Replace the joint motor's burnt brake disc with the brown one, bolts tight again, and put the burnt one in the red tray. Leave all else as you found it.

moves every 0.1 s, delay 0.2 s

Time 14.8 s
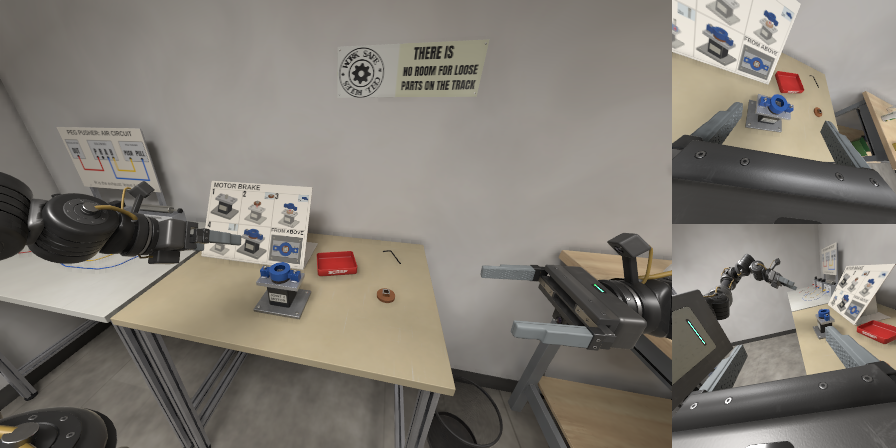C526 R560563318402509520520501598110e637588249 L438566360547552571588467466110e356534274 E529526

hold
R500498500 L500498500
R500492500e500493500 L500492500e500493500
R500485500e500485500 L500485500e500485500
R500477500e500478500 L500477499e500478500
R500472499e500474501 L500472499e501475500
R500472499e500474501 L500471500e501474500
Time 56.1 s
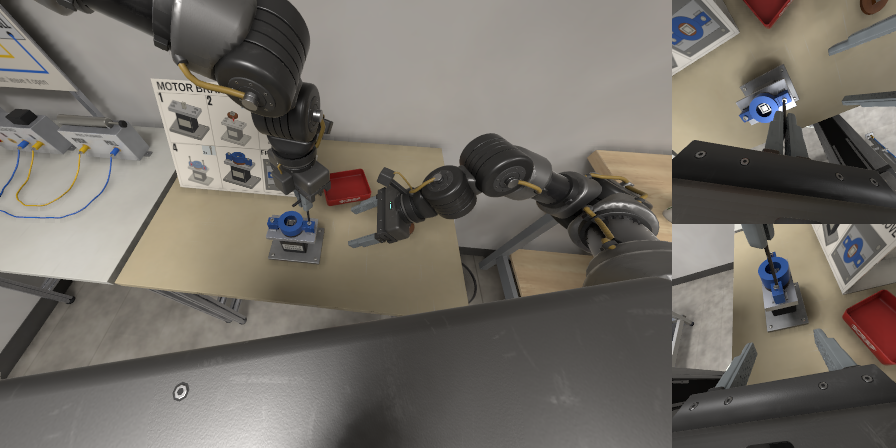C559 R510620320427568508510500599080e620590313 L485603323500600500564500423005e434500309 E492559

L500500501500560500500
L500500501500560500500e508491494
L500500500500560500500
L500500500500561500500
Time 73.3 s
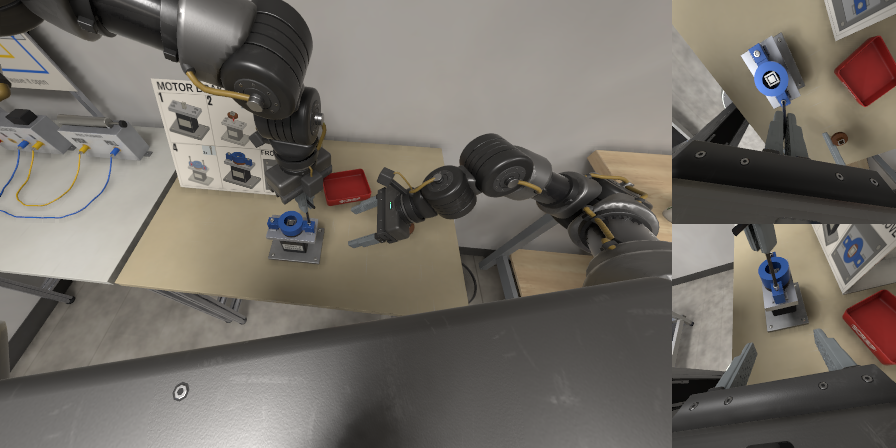C559 R510620320427568508510500599080e620590313 L485605323500600500566500575005e431507313 E492559

L501500501500439500500
L501500501500439500500
L500500501501438500500e496510504
L500500501501438500500
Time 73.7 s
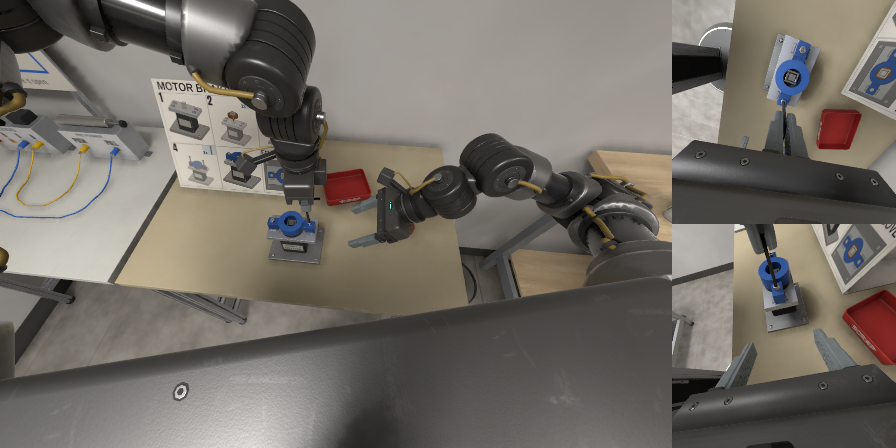C559 R510620320427568508510500599080e620590313 L485605323499600500489500599005e430511315 E492559

L500500501501438500500e496508503
L500501501500450499500
L500501501500472499500
hold
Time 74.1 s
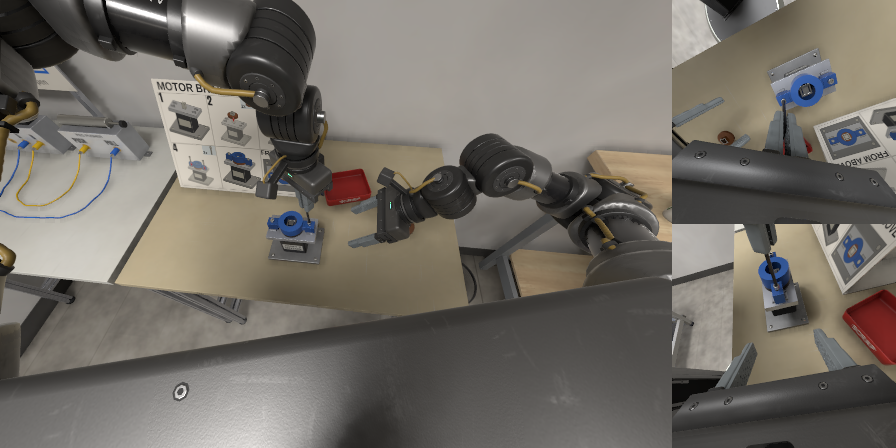C559 R510620320427568508510500599080e620590313 L485605323499600500420500560005e429514316 E492559

L500500500
hold
L500500500501501500500
L500500500501506500500
L500499500500511500500
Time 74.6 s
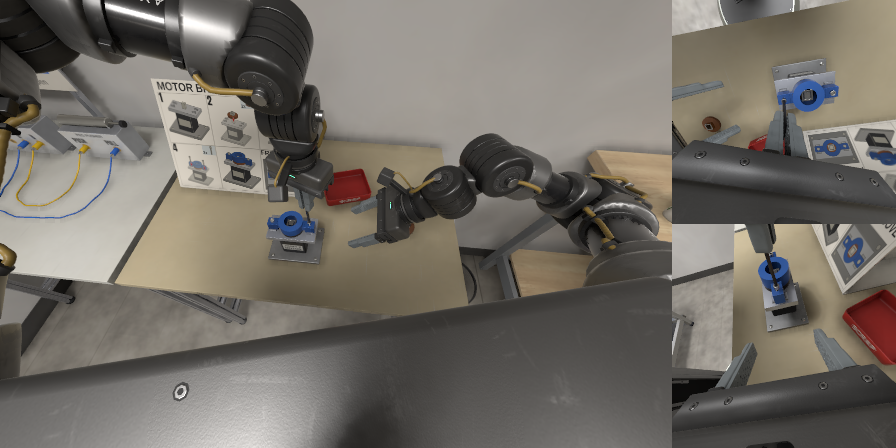C559 R510620320427568508510500599080e620590313 L485605324500600499412500547005e428516317 E492559

L500496500500510500500
L500493500500509500500
L500493500501524500500e502488495
L500494499500545500500e503487495
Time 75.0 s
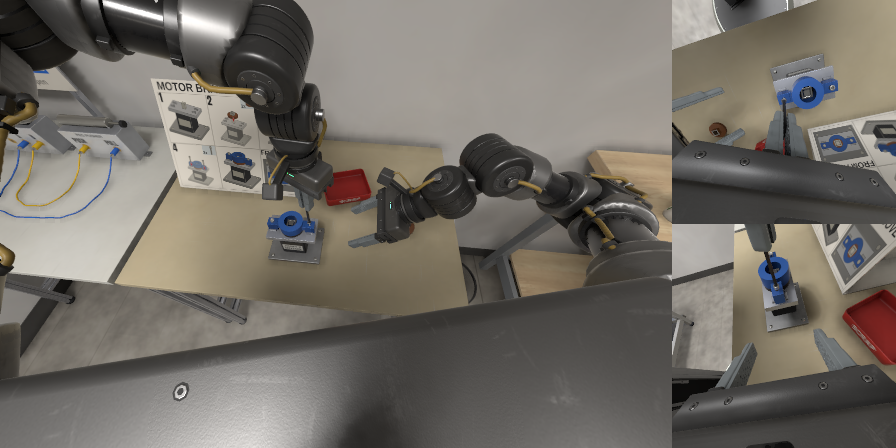C559 R510620320427568508510500599080e620590313 L485604323500600500418500557005e428515316 E492559

L498495499500558500500e502486494
L497495499500562500500e500486494
L493497500500562500500
L490498501500562500500
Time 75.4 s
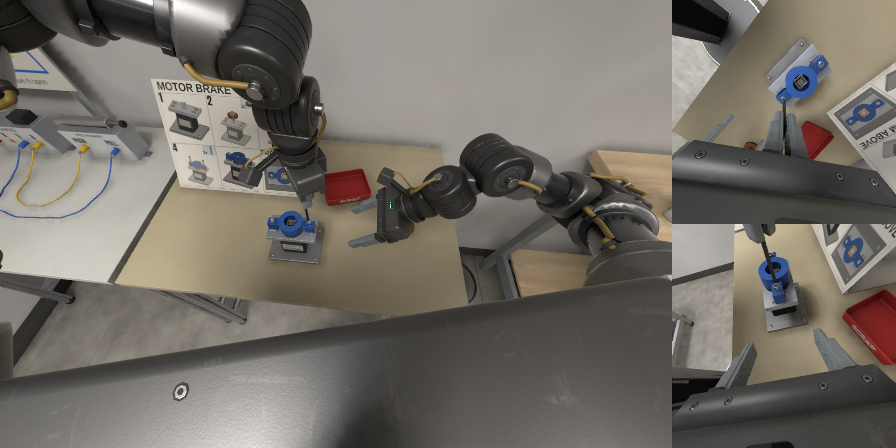C559 R510620320427568508510500599080e619590313 L485602323500600500463500593005e428510315 E492559

L487499501500562500500
L485499501500562500500
L483500501500562500500e489490493
L482500501500562500500e488489492
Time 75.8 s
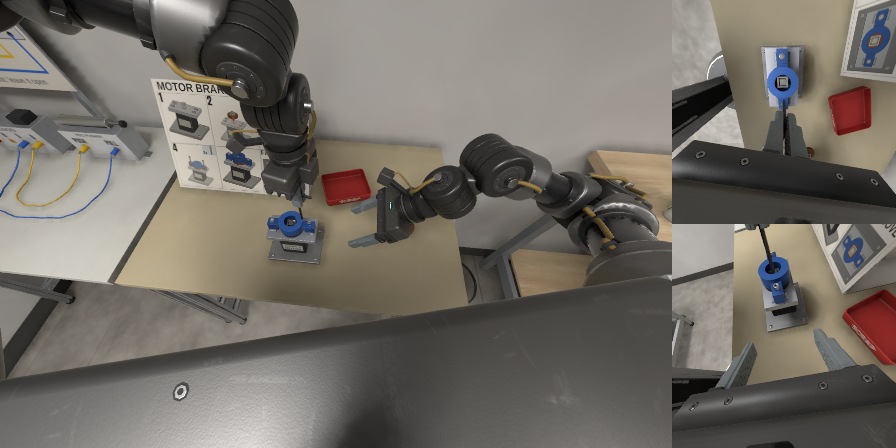C559 R510620320427568508510500599080e620590313 L481601324500600500545500589005e426507313 E492559

L481499501500562500500e487490492
L480499501500562500500e485492493
L480500502500562500500e486492493
L481500502500563500500e487493493
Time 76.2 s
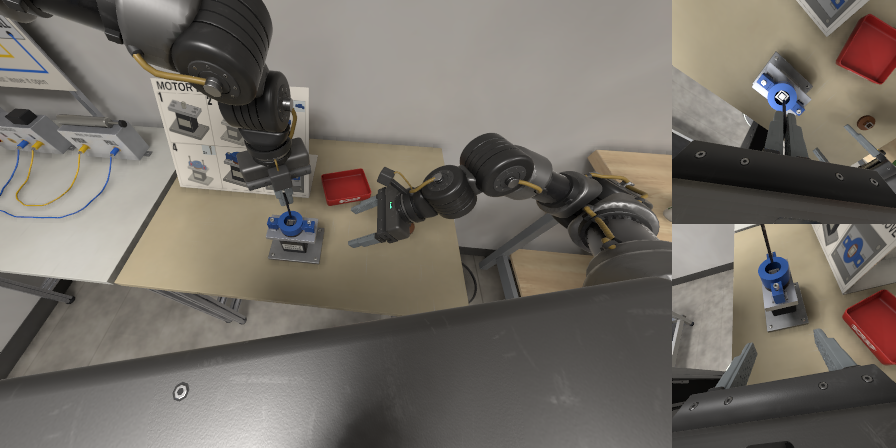C559 R510620320427568508510500599080e620590313 L474601324500600500596500527005e421503310 E492559

L483500502500563500500e488493493
L484500502500563500500e489492493
L486501502500562500500e492494495
L488501502500562500500e494495496
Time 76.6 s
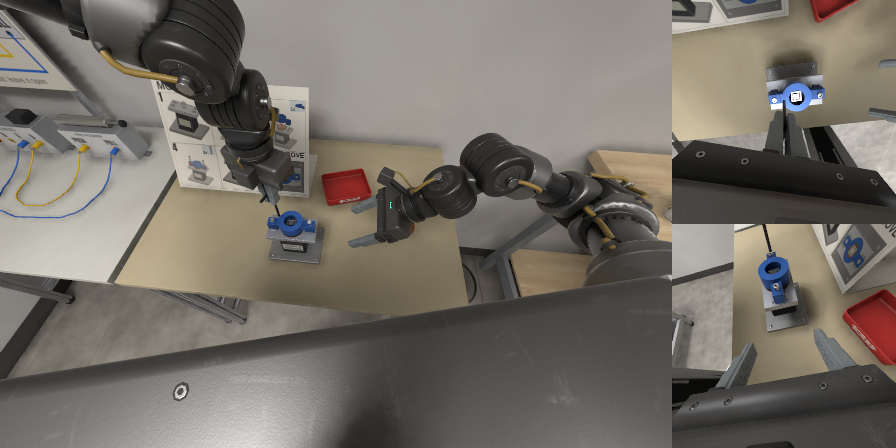C559 R510620320427568508510500599080e620590313 L467601325500600500584500446005e417500307 E492559

L491503501500562500500e497496497
L494504501500563500500e500496497
L498504501500562500500e503497498
L500504501500559500500e505497499
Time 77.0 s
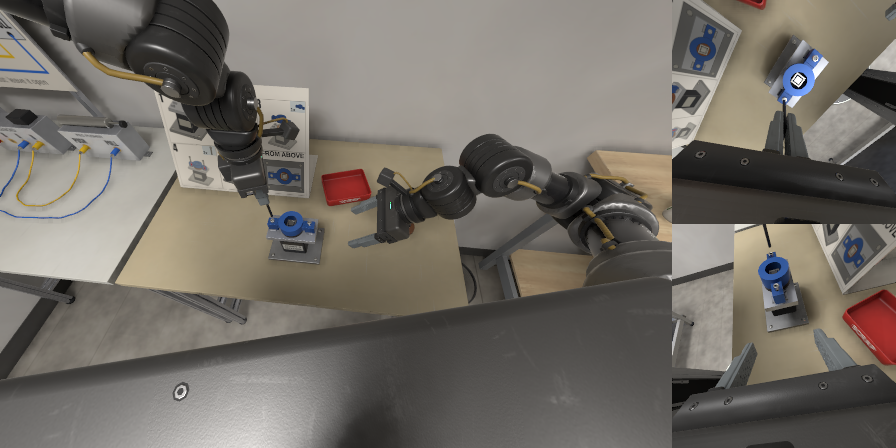C559 R510620320427568508510500599080e620590313 L463602325500600500517500402005e414498305 E492559

L500503500500543500500
L500502500500525500500
L500501500500510500500
hold
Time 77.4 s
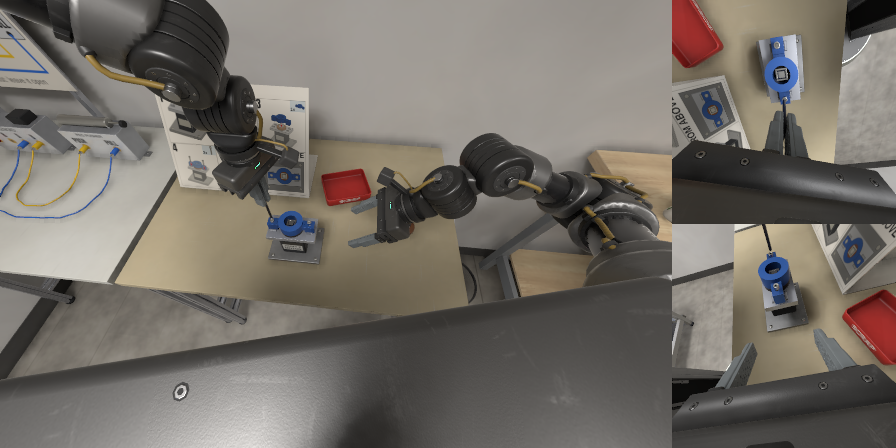C559 R510620320427568508510500599080e619590313 L462603326500600500451500413005e415497305 E492559

hold
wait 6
L500501499
L499502498500501500500
L499503498
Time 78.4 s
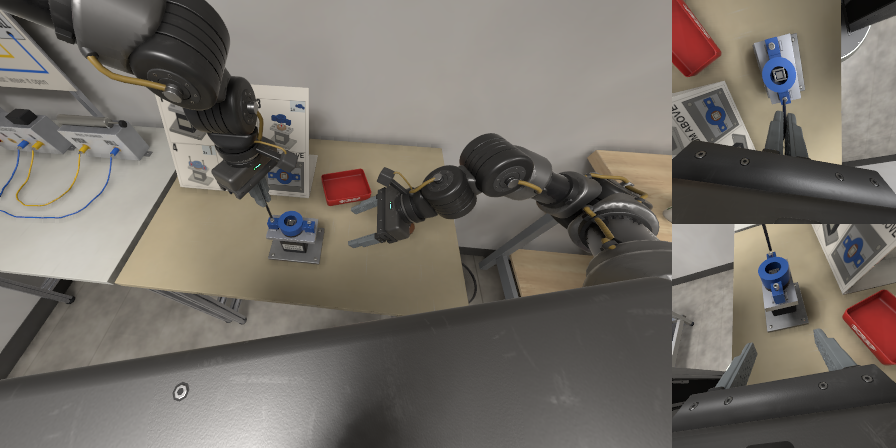C559 R510620320427568508510500599080e620590313 L462604326500600500447500415005e416497305 E492559

L500503499
L500503500
L500503500
L500503500
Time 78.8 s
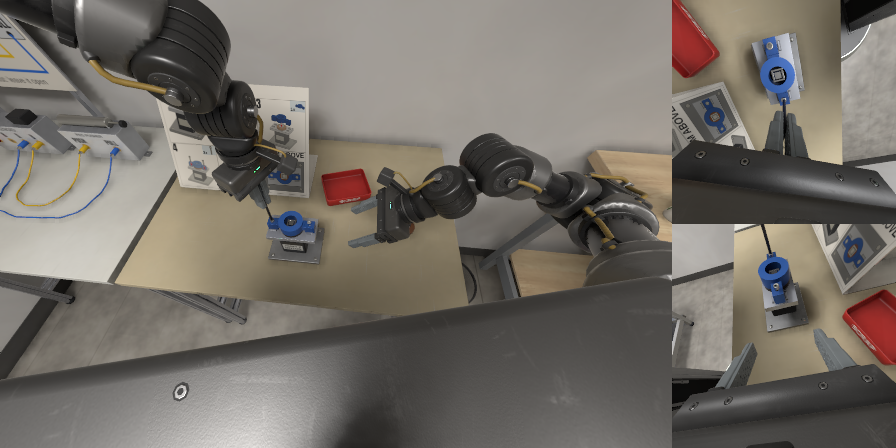C559 R510620320427568508510500599080e620590313 L462605325500600500446500416005e416498305 E492559

L500503500500496500500
L499502499500477500500
L499501499500456500500
L500501499500443500500e497505502
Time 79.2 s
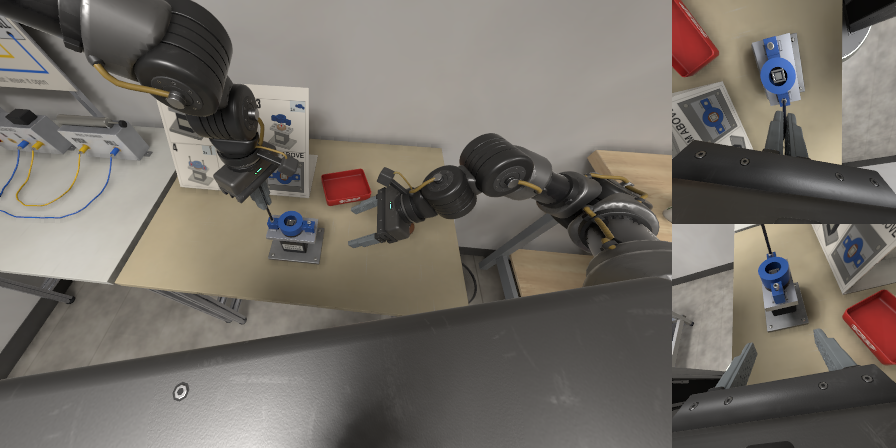C559 R510620320427568508510500599080e620590313 L462606325500600500450500414005e416498306 E492559

L500501500500440500500
L500501500500440500500
L500501500500439500500
L500501500500439500500e496505503
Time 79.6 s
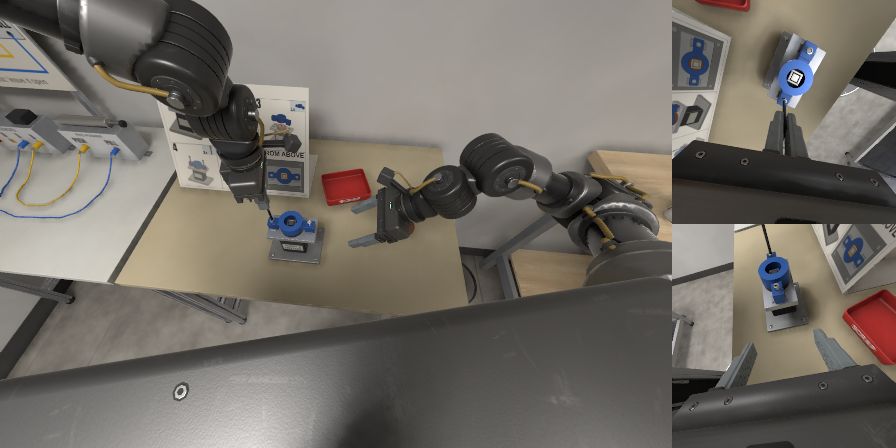C559 R510620320427568508510500599080e620590313 L462606325500600500521500402005e414500307 E492559

L500501500500439500500
L500501500500439500500
L500501500500439500500e497506502
L500501500500440500500
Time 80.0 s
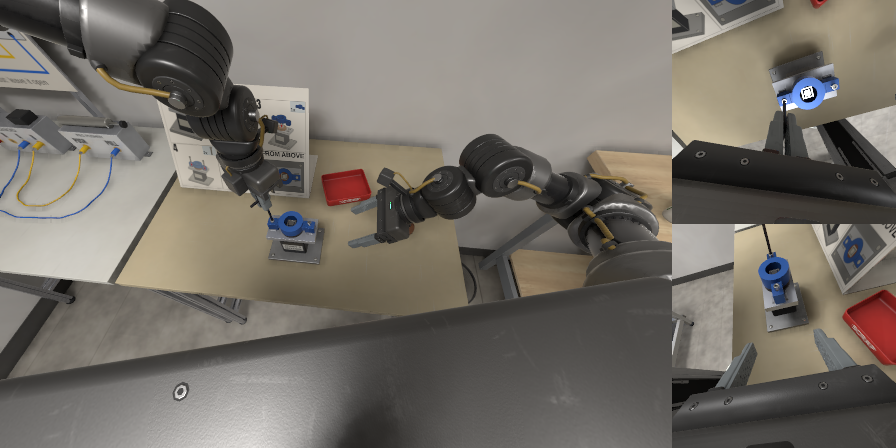C559 R510620320427568508510500599080e620590313 L463606325500600500586500448005e412503308 E492559

L500501500500440501500
L500501501500439501500
L499501501500439501500e499505502
L499501501500439500500
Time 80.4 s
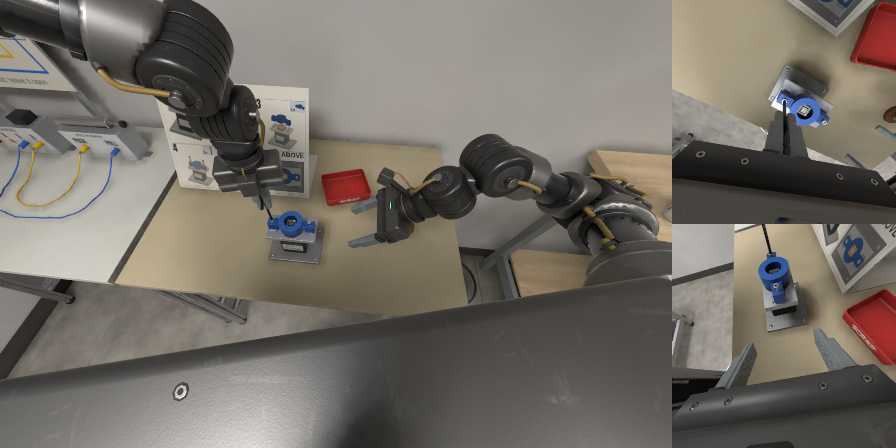C559 R510620320427568508510500599080e620590313 L463606325500600500596500527005e411505309 E492559

L499501501500440500500
L499501501500439501500e499505503
L499501501500439501500
L499501500500439501500
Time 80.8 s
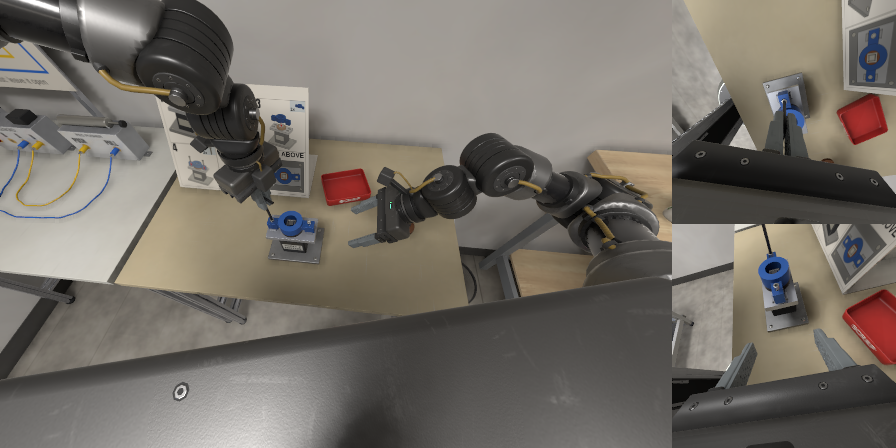C559 R510620320427568508510500599080e619590313 L463605325501600500547500588005e410508310 E492559

L499501500500439501500e498506502
L499501500500440500500
L499501500500440500500
L499501500500439500500e497506502
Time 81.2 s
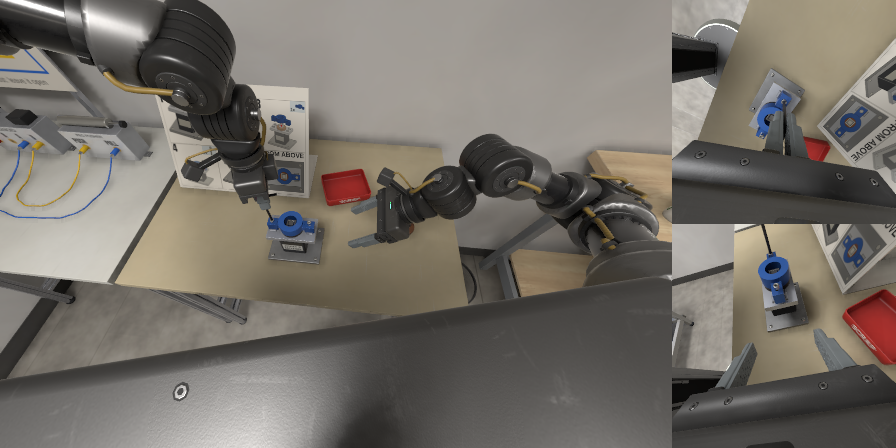C559 R510620320427568508510500599080e619590313 L463606325500600500468500595005e409510310 E492559

L499501500500442500500
L499501500500461500500
hold
hold
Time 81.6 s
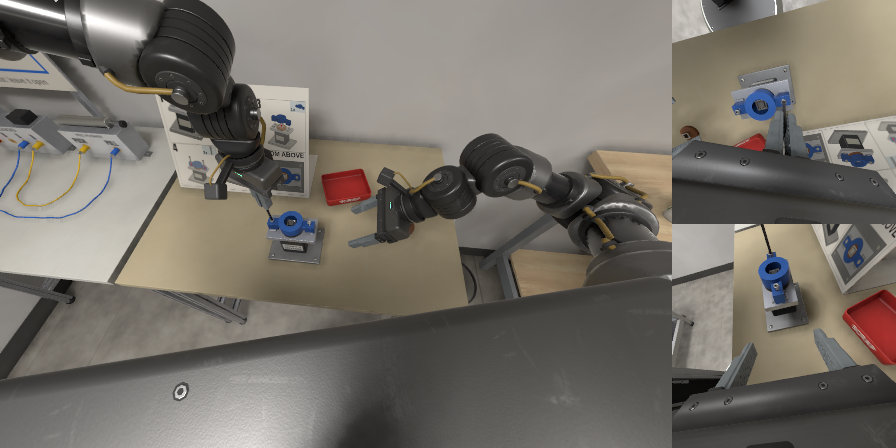C559 R510620320427568508510500599080e620590313 L463606325500600500411500545005e408512311 E492559

hold
L499496500500506500500
L499492500500515500500
L500492500500533501500
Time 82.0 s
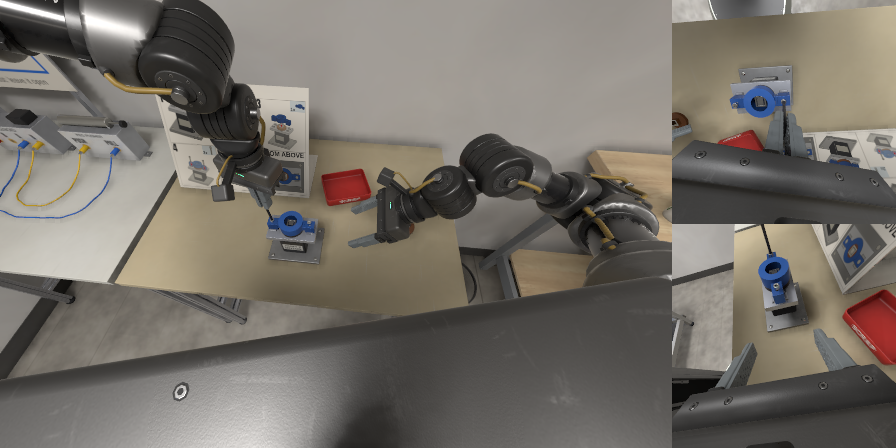C559 R510620320427568508510500599080e620590313 L463606325500600500408500539005e408513311 E492559

L501496500500548501500e505490497
L501499499500557500500e505491497
L500500499500560500500
L500500499500561500500
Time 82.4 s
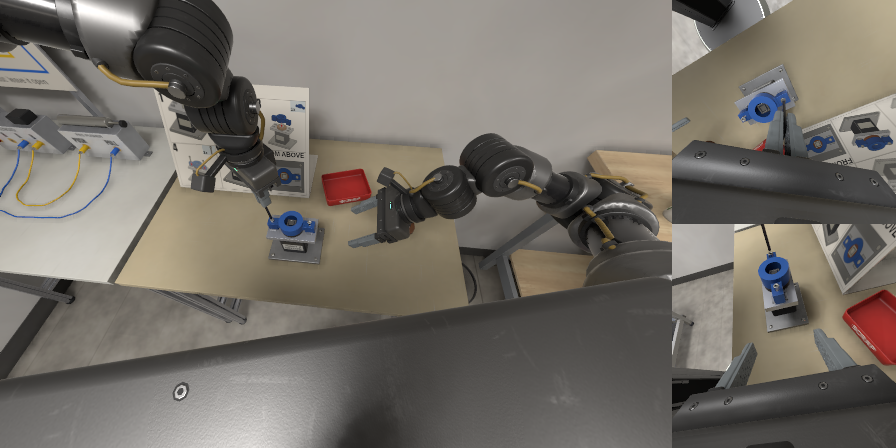C559 R510620320427568508510500599080e620590313 L463603325500600500436500577005e409510310 E492559

L500500500500560500500e503494498
L500500500500560500500
L500500499500560500500
L500500499500560500500e502493497
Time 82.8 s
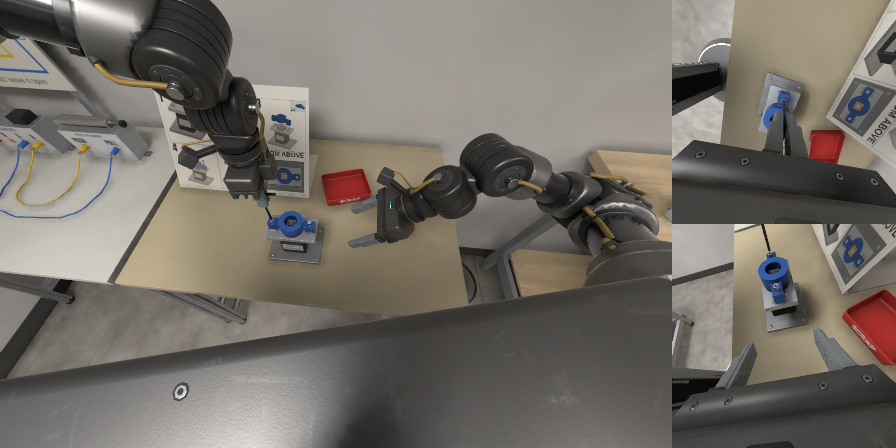C559 R510620320427568508510500599080e620590313 L463603325500600500511500599005e410507309 E492559

L500500500500560500500
L499500500500561500500
L499500500500560500500e502494498
L499500500500560500500
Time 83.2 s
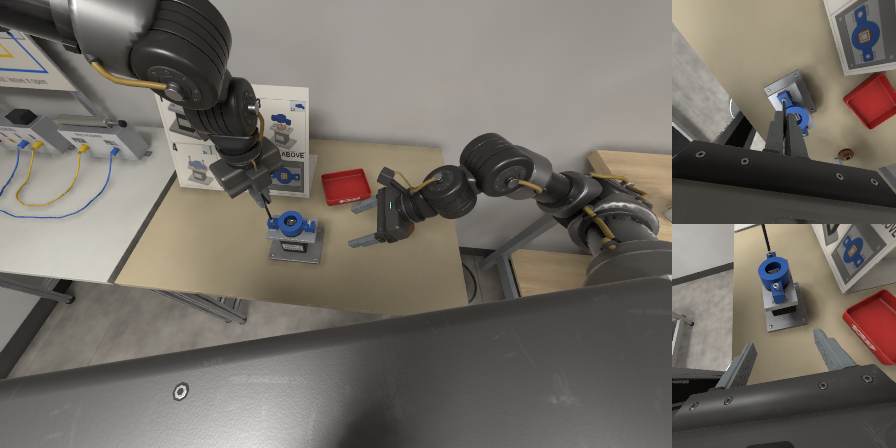C559 R510620320427568508510500599080e620590313 L463603325500600500580500560005e411505308 E492559

L499499500500560500500
L500500499500561500500e503494497
L499500500500561500500
L500500500500560500500
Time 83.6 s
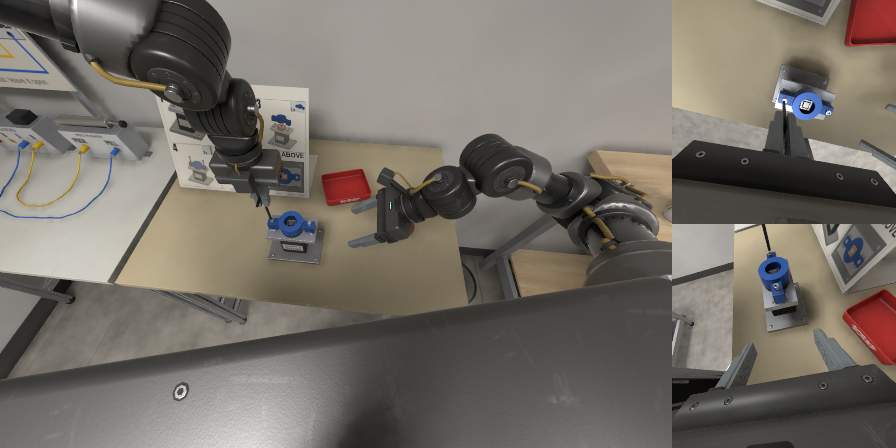C559 R510620320427568508510500599080e620590313 L462604325500600500599500484005e411503308 E492559

L499499500500560500500e503493497
L499500500500560500500
L500500500499561500500
L500500500499561500500e505494498
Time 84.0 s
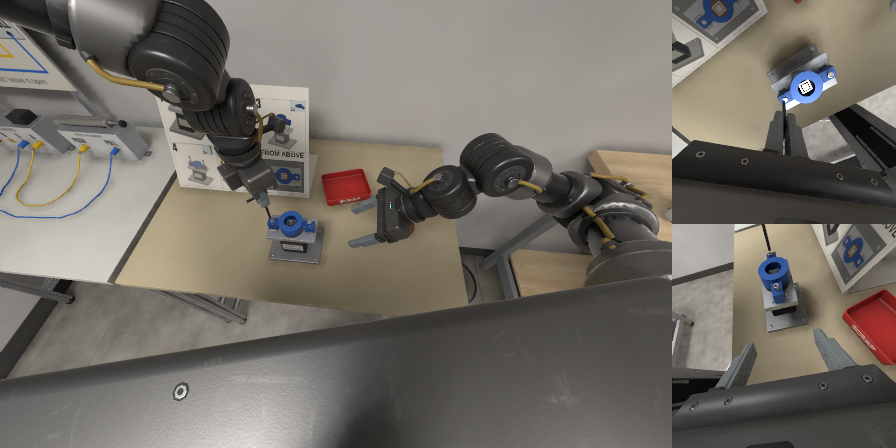C559 R510620320427568508510500599080e620590313 L462603325500600501557501418005e413501307 E492559

L500500501500560499500
L500500501500560499500
L500500500500560500500e506494497
L500500500500560500500
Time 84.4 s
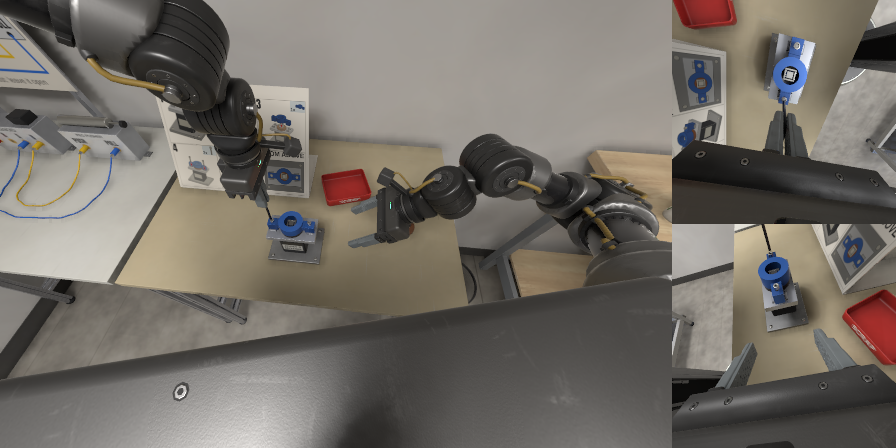C559 R510620320427568508510500599080e619590313 L462604325500600500479500402005e414499306 E492559

L501500500500556500500
L501499500500538500500
L500499500500517500500
hold
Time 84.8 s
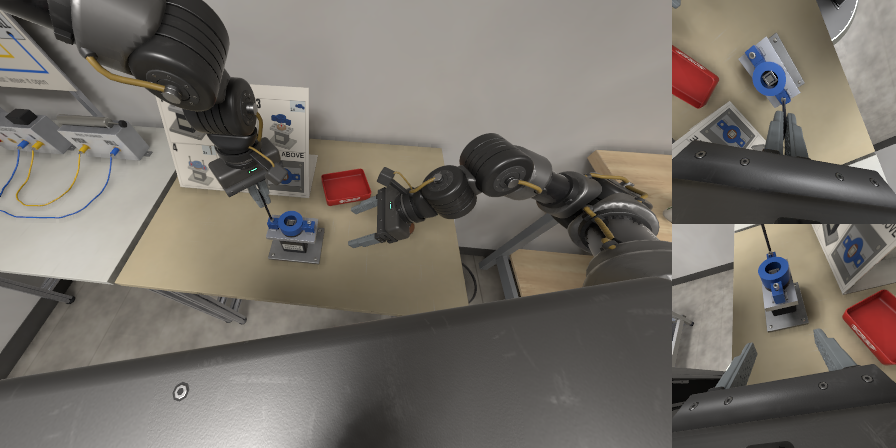C559 R510620320427568508510500599080e620590313 L462604325500600500417500444005e416497305 E492559

hold
hold
L500503500
L500505500
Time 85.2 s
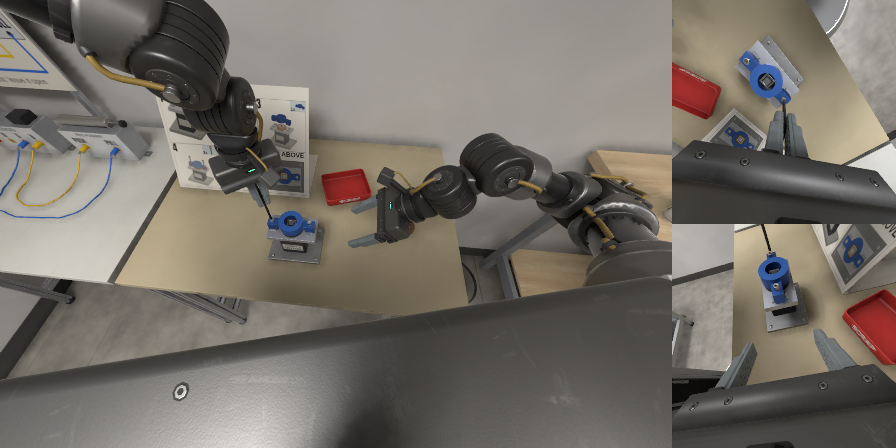C559 R510620320427568508510500599080e620590313 L462603325500600500413500451005e416496305 E492559

L500506500
L500505500500497500500
L500505500500477500500e501503502
L499505500500456500500e499505503
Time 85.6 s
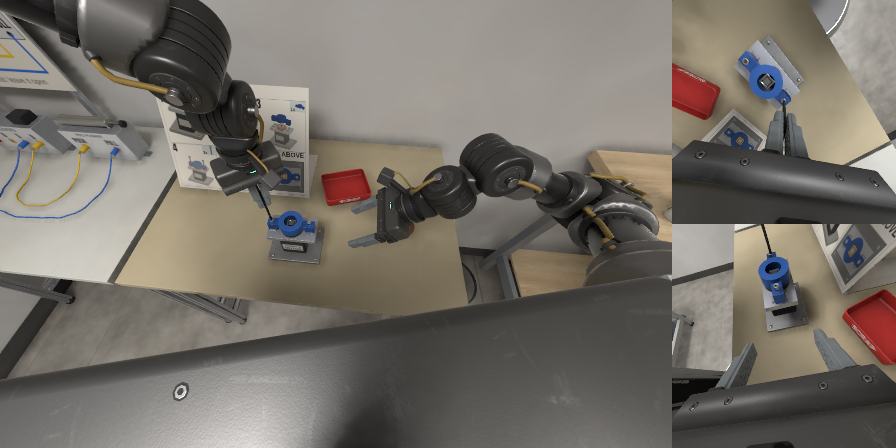C559 R510620320427568508510500599080e620590313 L462605326500600500413500451005e416497305 E492559

L499505500500442500500e496507504
L499505500500438500500e494509504
L499505500500437500500e494510504
L499505500500438500500e494509504
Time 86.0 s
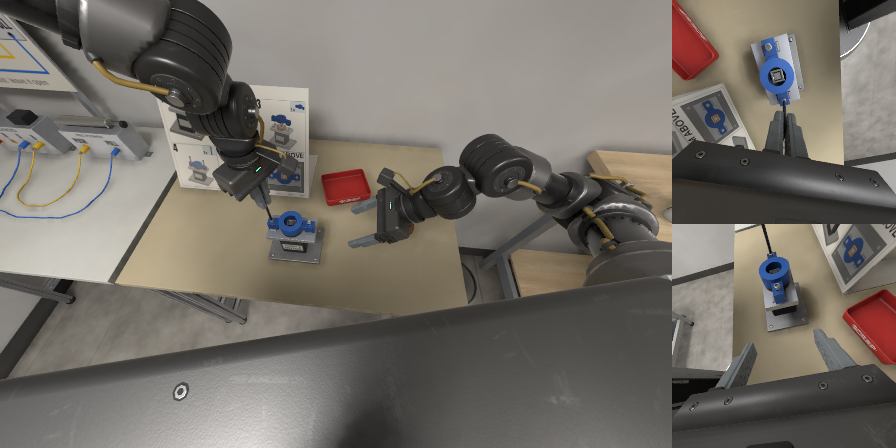C559 R510620320427568508510500599080e619590313 L462605326500600500454500411005e416498306 E492559

L499505500500437500500e495509504
L499505500500438500500e495509504
L499505500500437500500e496509504
L499505500500437500500
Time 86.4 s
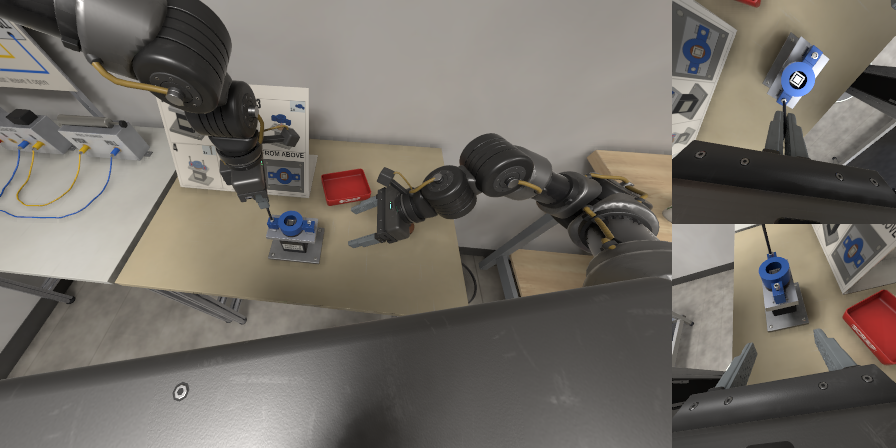C559 R510620320427568508510500599080e619590313 L462605325500600500534500406005e414500307 E492559

L499505500500437500500
L499505500500437501500
L499505500500437501500e499508504
L499505500500438501500e499507504
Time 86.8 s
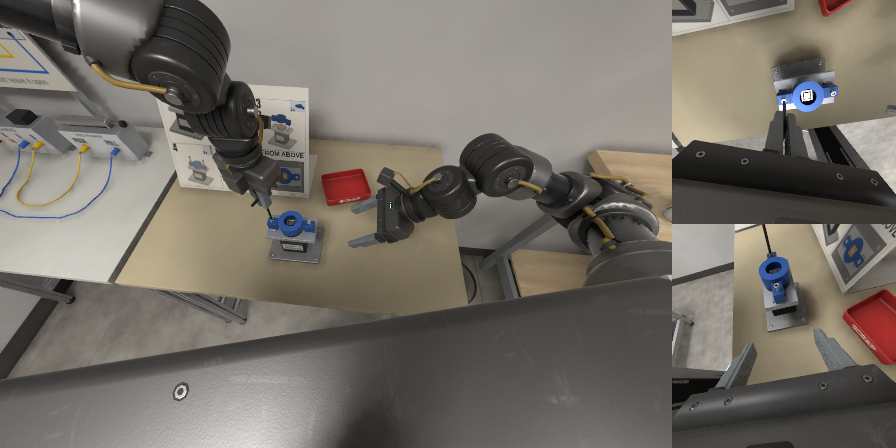C559 R510620320427568508510500599080e619590313 L463605325501600500592499461005e412503308 E492559

L499505500500438500500e499506503
L499505500500438500500
L499505501499437500500
L499505501499437500500
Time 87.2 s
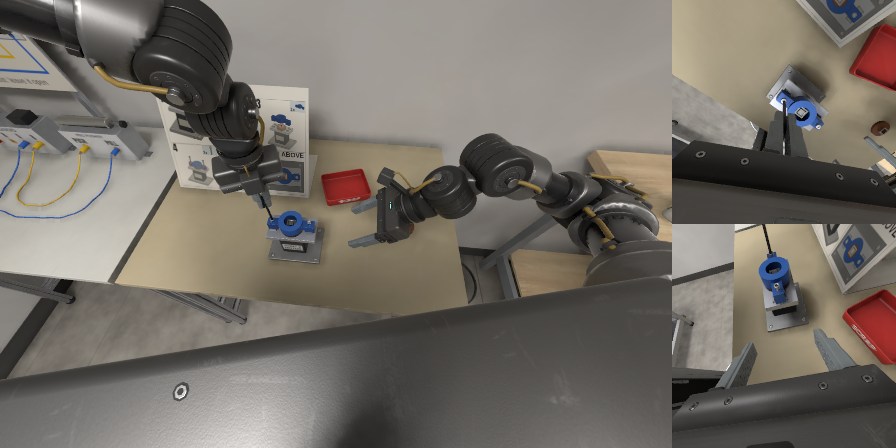C559 R510620320427568508510500599080e619590313 L463605325501600501591499541005e411505309 E492559

L499505500499438500500e499509504
L499505500499438501500e500508504
L499504500499438501500e500508504
L499501500500437500500e498506502
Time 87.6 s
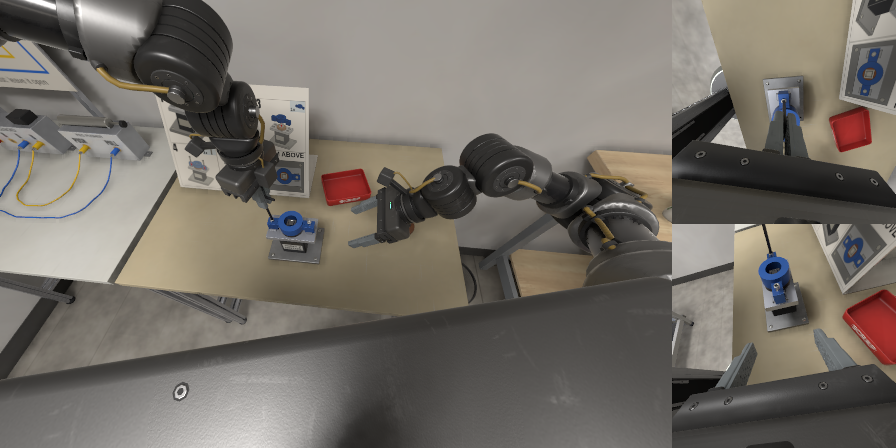C559 R510620320427568508510500599080e620590313 L463605325500600501531499595005e409508310 E492559

L499501500500437500500
L499501500500438500500
L499501501500438500500
L499501501500442500500e497506502
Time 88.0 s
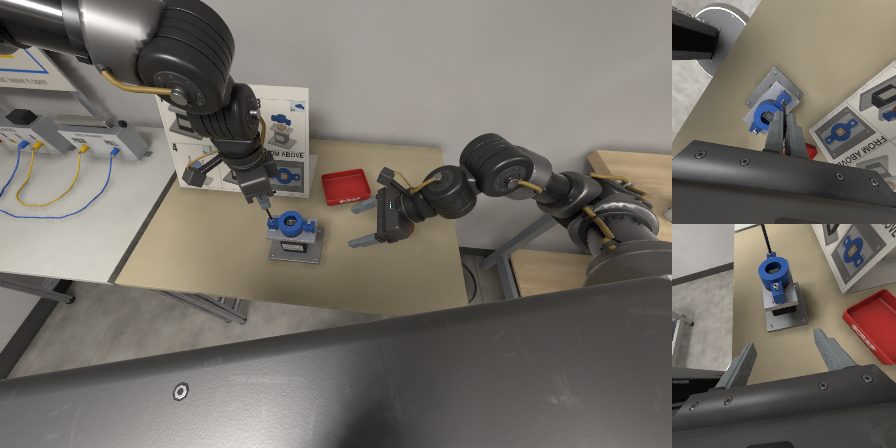C559 R510620320427568508510500599080e619590313 L463605325500600500451500587005e409510310 E492559

L499501500500461500500
L499501500
L499501500500496500500
hold
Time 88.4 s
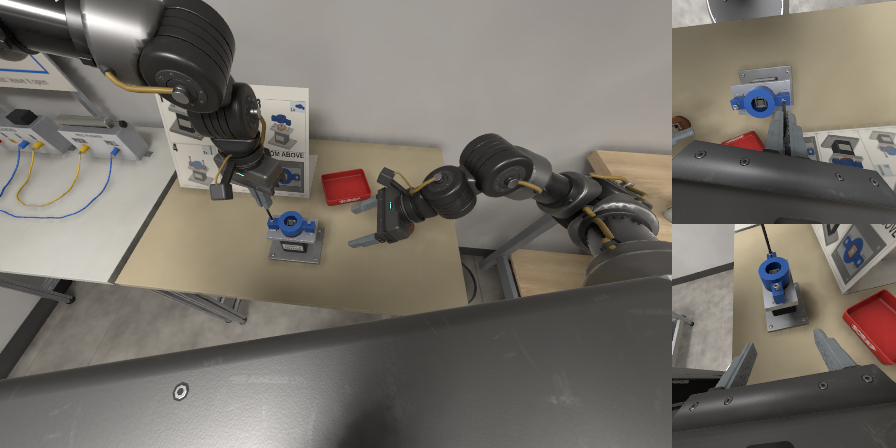C559 R510620320427568508510500599080e620590313 L463605325500600500408500540005e408512311 E492559

hold
L499497500500506500500
L500493500500515500500
L500492500500533500500
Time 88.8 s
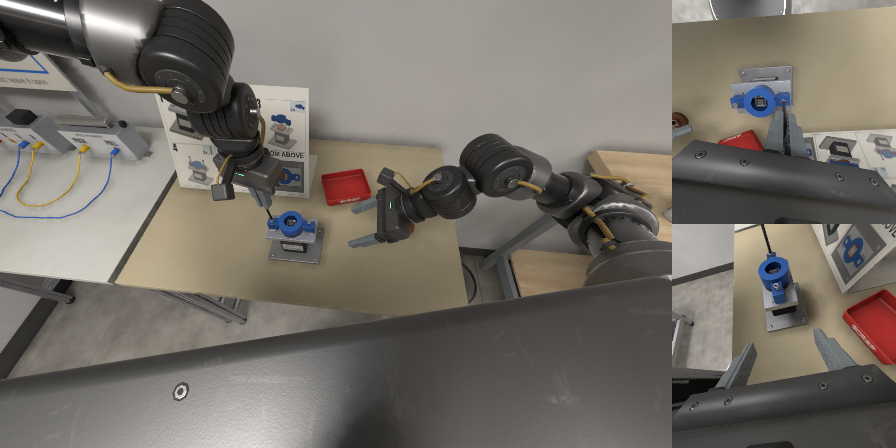C559 R510620320427568508510500599080e620590313 L463605325500600500408500539005e408513311 E492559

L500496500501549500500e504491497
L500499499500558500500e504491497
L500500499500560500500
L500500499500560500500
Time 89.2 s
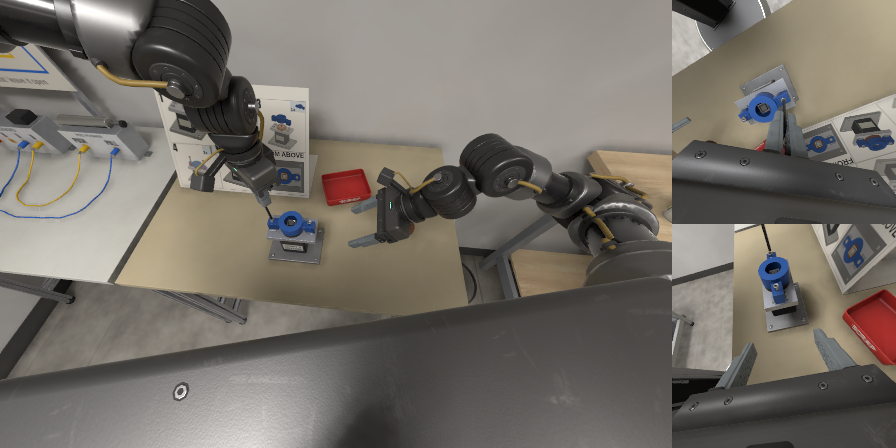C559 R510620320427568508510500599080e620590313 L463603326500600500436500577005e408510310 E492559

L500500500501560500500
L500500500500560500500e504493498
L500500499500560500500
L500500499500561500500
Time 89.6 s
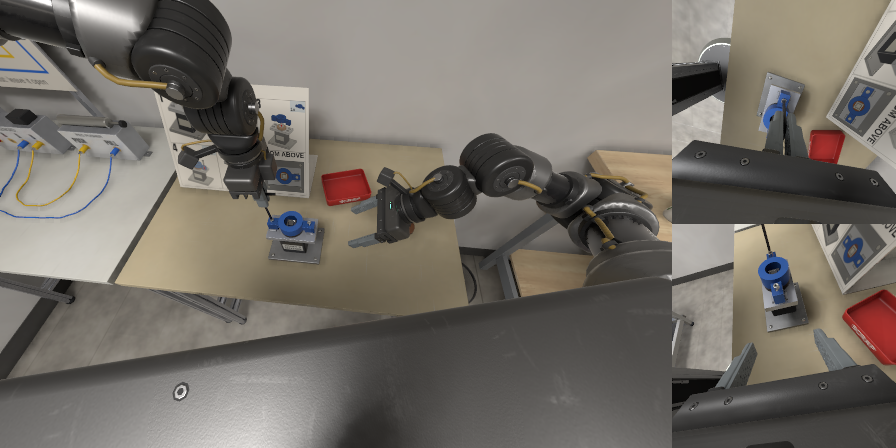C559 R510620320427568508510500599080e620590313 L463603325500600500512500599005e409508309 E492559

L500500499500560500500e502493497
L499500500500560500500
L499500500500561500500
L499500500500560500500e502493497
